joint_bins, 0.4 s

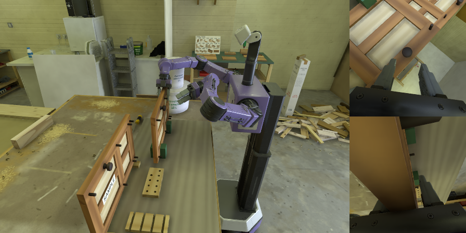R joints 113 19 82 72 95 95 114, 554 10 283, 0 37 -93, -100 0 0, 46. L joints 119 41 90 137 -16 163 150, 441 160 357, 83 41 -38, 11 55 83, 49. Torso joints 787. Base. Camera 362 1206 866, 9 -86 -51, -100 -10 0

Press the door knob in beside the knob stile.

143 122 130 115 131 148 118 126 140 100 86 129 109 133 163 135 129 128 128 128
